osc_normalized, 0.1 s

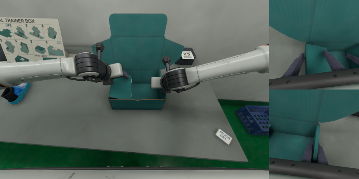R 532 -133 34, 59 0 -81, 0 -100 0, 13. L 535 82 88, 58 -20 -79, 2 -96 26, 78. Base. Head 0 52. Camera 145 0 484, 62 0 -78, 0 -100 0

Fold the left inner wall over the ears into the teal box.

[0.000, 0.000, 0.000, 0.000, 0.000, 0.000, 0.79, -0.001, 0.008, -0.028, 0.088, 0.010, 0.006, -0.03, 0.000, 0.000, 0.000, 0.000, 0.000]
